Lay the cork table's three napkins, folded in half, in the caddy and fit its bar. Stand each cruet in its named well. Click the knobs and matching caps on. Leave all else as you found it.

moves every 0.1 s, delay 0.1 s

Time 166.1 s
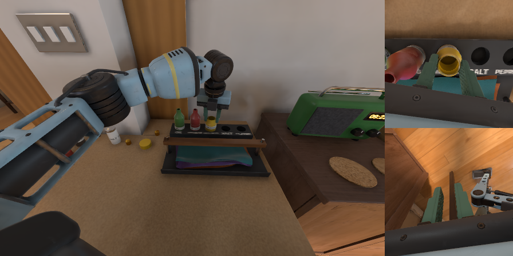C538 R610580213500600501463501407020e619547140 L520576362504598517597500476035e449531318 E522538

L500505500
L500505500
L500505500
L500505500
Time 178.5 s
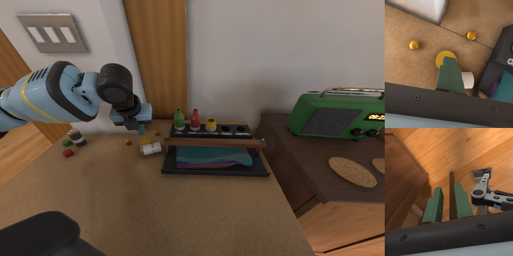C538 R610580213500600501463501407020e619547140 L454579345496594534599500513000e384538302 E522538

L500516500
L500511500
L500506500
hold
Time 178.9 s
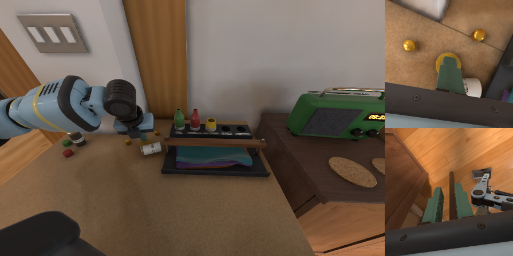C538 R610580213500600501463501407020e619547140 L453586345495594534599500514000e383541302 E522538

hold
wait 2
L500501500
hold
L500501500
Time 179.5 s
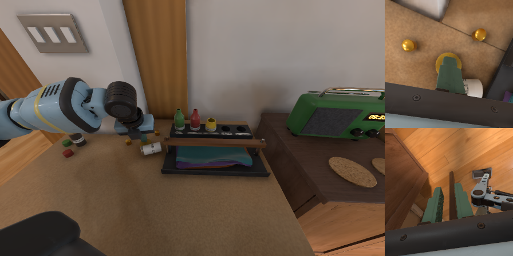C538 R610580213500600501463501407020e619547140 L453587345495594534599500514000e383541302 E522538

L500501501
hold
L500501500
L500501500
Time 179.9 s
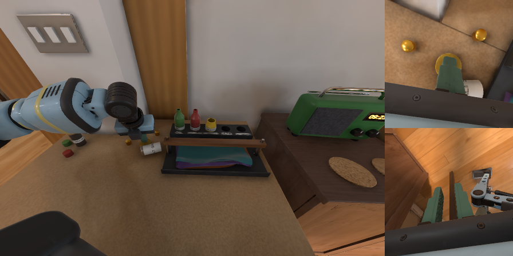C538 R610580213500600501463501407020e619547140 L453588345495594534599500514000e383541302 E522538

hold
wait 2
L500500501
L499501503
L499500504
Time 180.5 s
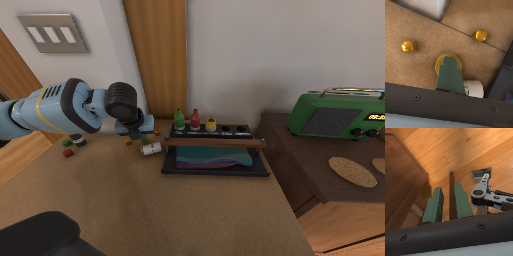C538 R610580213500600501463501407020e619547140 L453588346495594534599500514000e383541302 E522538

L499501506
L499500507
L498500506
L498500506
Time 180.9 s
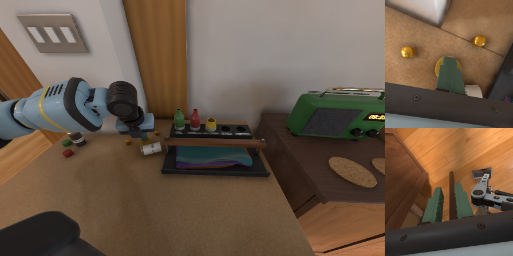C538 R610580213500600501463501407020e619547140 L453588348495594534599500514000e383541302 E522538

L498500506
L499500506
L499500505
L499500503
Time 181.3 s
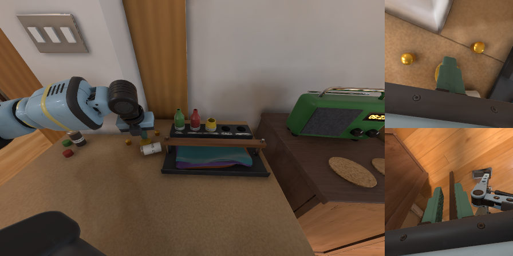C538 R610580213500600501463501407020e619547140 L452588351495594534599500514000e383541302 E522538

L500500502
L500501502
L500501501
hold
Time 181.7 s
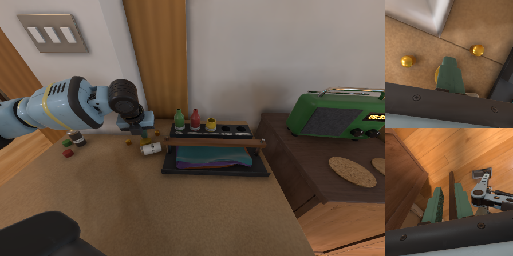C538 R610580213500600501463501407020e619547140 L452588352495594534599500514000e384542303 E522538

hold
L500497499
L500494499
L500491499
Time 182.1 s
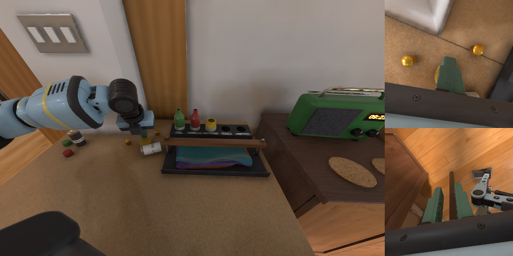C538 R610580213500600501463501407020e619547140 L452587351495594534599500514000e384541303 E522538

L500492498
L500495499
hold
L500500500
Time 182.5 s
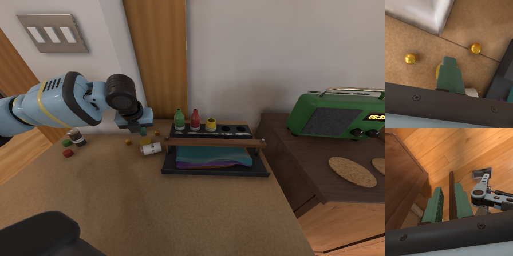C538 R610580213500600501463501407020e619547140 L452584351495594534599500514000e383541302 E522538

hold
L500500499500500500540
L502497497498498498540
L503494495497494495540
L505490492495491492537
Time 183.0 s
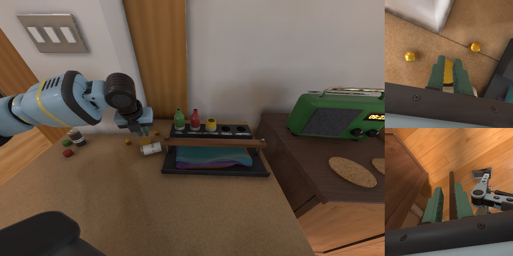C538 R610580213500600501463501407020e619547140 L452583350497595532599498516022e384540302 E522538

L506489489494489490500
L506488489493488489500
L506490489493488488500
L505492490493487488500
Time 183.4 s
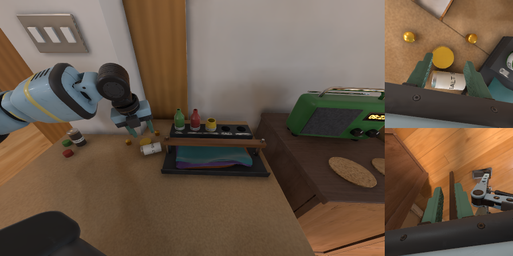C538 R610580213500600501463501407020e619547140 L455579346506597524593486533052e382540302 E522538

L504495491493487489500
L503496492493488489500
L502497493493488489500
L502497493493488489500
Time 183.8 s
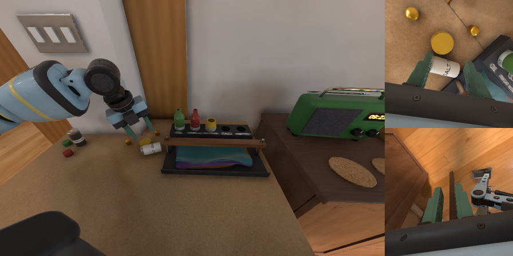C538 R610580213500600501463501407020e619547140 L456576342519597516582475552052e379540299 E522538

L502497493493488489500
L503497493493488488500
L503497494493488488500
L503497495493488489500
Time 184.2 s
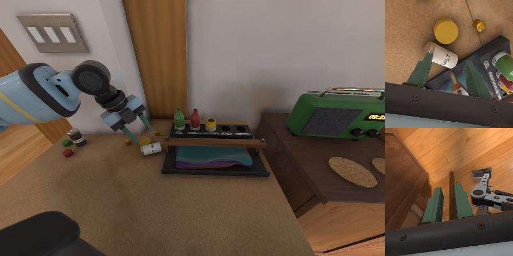C538 R610580213500600501463501407020e619547140 L457575339533594511566469569052e375541295 E522538

L502497495493488489500
L502498495493488489500
L502498496493487489500
L503498497493487488500
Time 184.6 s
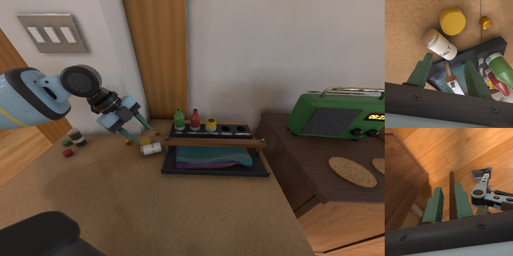C538 R610580213500600501463501407020e619547140 L458574337547588509546467582052e371542290 E522538

L503498497494488488500
L502498497494488489500
L502499497493488489500
L502500498493488489500
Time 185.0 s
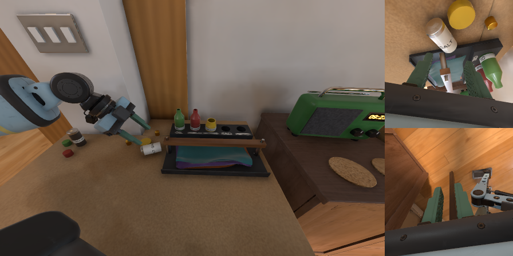C538 R610580213500600501463501407020e619547140 L459573336559580511524470592052e367543285 E522538

L502501498493488489500
L502502499493488488500
L502504499493488488500
L502506499493487489500
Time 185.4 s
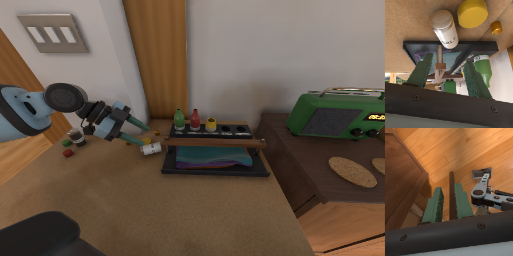C538 R610580213500600501463501407020e619547140 L460573335570570514502478598052e363543279 E522538

L502506499493487489500
L503507499493488489500
L502508500494488489500
L501507501494489490500
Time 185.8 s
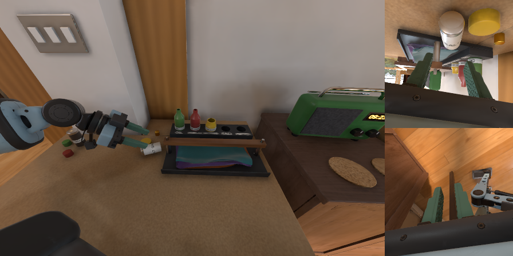C538 R610580213500600501463501407020e619547140 L461576335577560522481490598052e360542274 E522538

L501506501495491492500
L501505500496494494500
L501503500498496496500
L500501500499498498500
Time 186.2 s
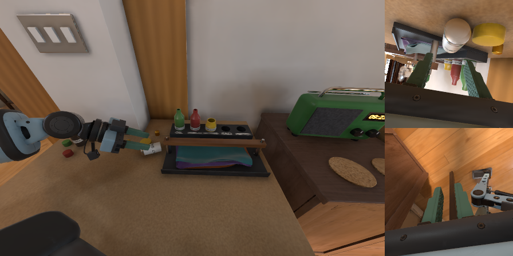C538 R610580213500600501463501407020e619547140 L462579335581552527468499595052e359542270 E522538

L500501500
hold
hold
L503501501500500500491
L506503502
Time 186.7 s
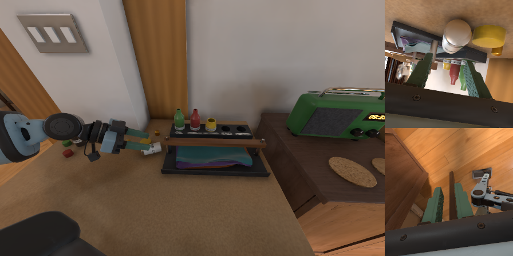C538 R610580213500600501463501407020e619547140 L462579335581552528467500594052e359542270 E522538

L508506503
L509508504
L509510504
L507511503
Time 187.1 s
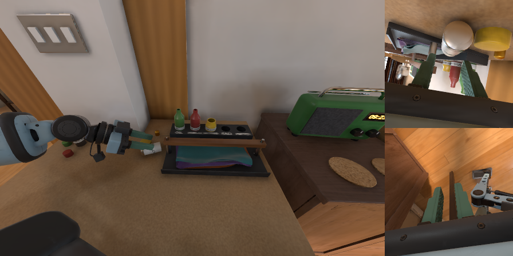C538 R610580213500600501463501407020e619547140 L465581336581552528467500594043e360543274 E522538

L505511501
L502510501
L501508501
L501505500
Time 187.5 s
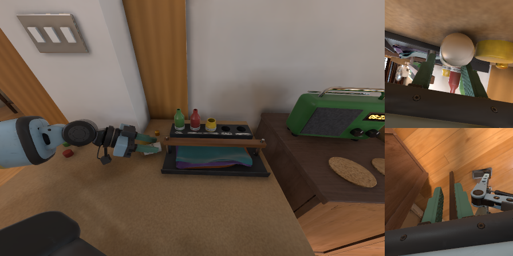C538 R610580213500600501463501407020e619547140 L467586337581552528467500595043e362545276 E522538

hold
hold
hold
L500501500
L500503500
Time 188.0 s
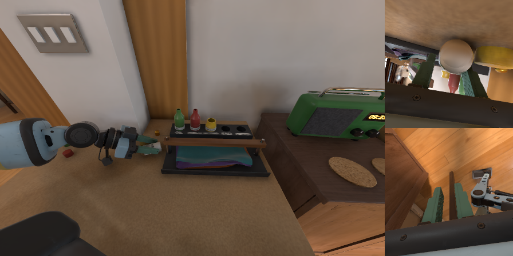C538 R610580213500600501463501407020e619547140 L467587337581552528467500594043e362545277 E522538

L500505500
L500505500
L499504500
L498503500
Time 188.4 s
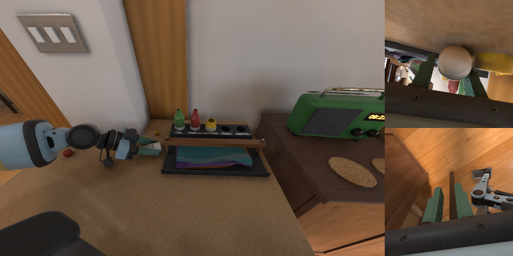C538 R610580213500600501463501407020e619547140 L467589337581552528467500595043e362546277 E522538

L497502499
L496501499
L495501498
L495501498
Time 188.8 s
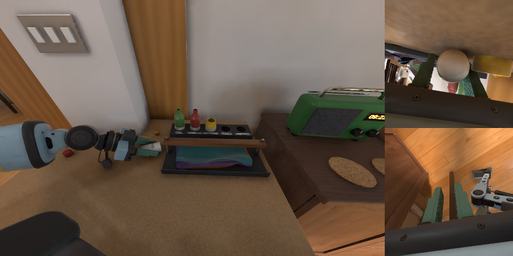C538 R610580213500600501463501407020e619547140 L466590337581552528467500595043e361545276 E522538

L495501498
L495501498
L494501498
L494501498
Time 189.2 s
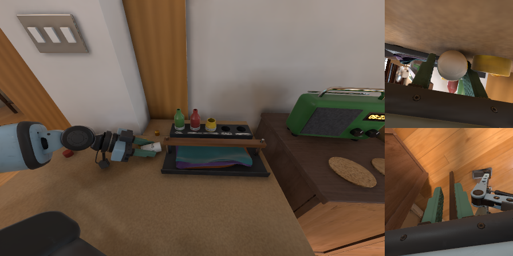C538 R610581213500600501463501407020e619547140 L464590336581551528467500595043e360544274 E522538

hold
L498501500
L499501500
hold
hold
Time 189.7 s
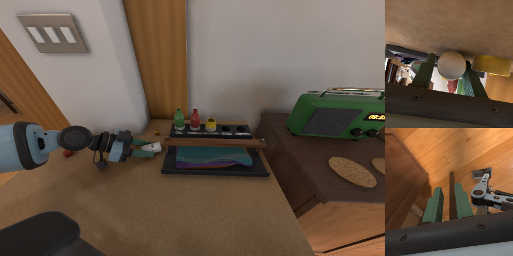C538 R610581213500600501463501407020e619547140 L463590336581552528467500595043e360544273 E522538

L500501500500500500460
L500501500500500500460
R501500500 L500501500500500500463
hold
hold
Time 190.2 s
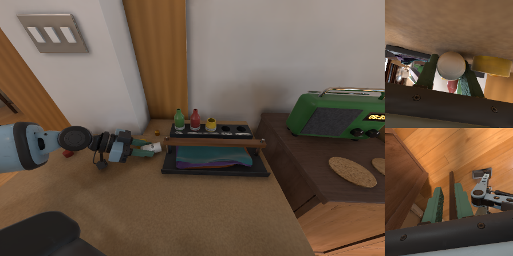C538 R610580213500600501463501407020e619547140 L463590336581552528467499595035e360544273 E522538

hold
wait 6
L500497500
L500494500
L500489501
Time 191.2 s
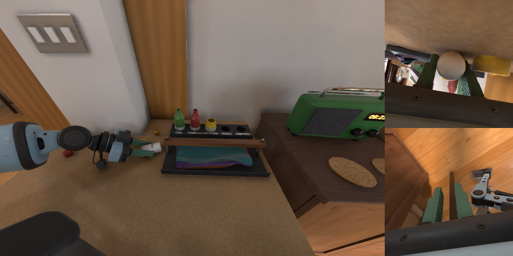C538 R610580213500600501463501407020e619547140 L463589335581552528467500595035e360544273 E522538

L500486500
L500484499
L500484498
L500486497
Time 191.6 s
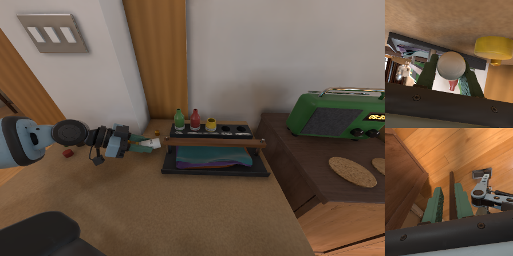C538 R610580213500600501463501407020e619547140 L462583335581552528467500595035e359543272 E522538

L500489498
L500493499
L500495499
L500497499
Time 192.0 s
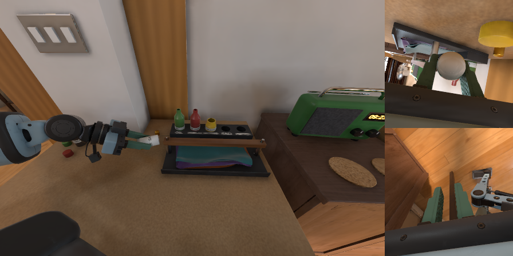C538 R610580213500600501463501407020e619547140 L462579334581552528467500595035e359542270 E522538

hold
hold
L501494500502502501500
L501487499504504503500
